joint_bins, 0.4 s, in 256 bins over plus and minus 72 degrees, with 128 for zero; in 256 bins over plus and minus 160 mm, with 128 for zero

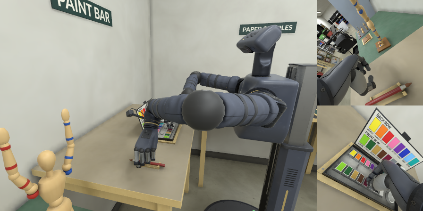R joints 97 24 -101 118 56 -82 96, 477 -11 34, -3 0 -100, 100 7 -3, 0, tips 11 41 124, 17 49 125, 6 44 67, -10 41 59, -21 40 54. L joints 112 57 -120 112 74 -108 145, 464 388 47, -1 5 -100, 7 -100 -5, 7, tips 17 -31 106, 18 -62 108, 6 -44 74, -10 -40 66, -21 -39 60. Torso joints 614. Camera 226 866 433, 33 -90 -28, -94 -34 -1

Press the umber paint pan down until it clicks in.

122 121 124 122 122 130 132 0 128 128 128 128 128 128 128 129 127 127 129 127 128 129 127 126 127 128 126 128 129 127 17 128 128 128 128 128 128 128 128 128 128 128 128 128 128 128 131
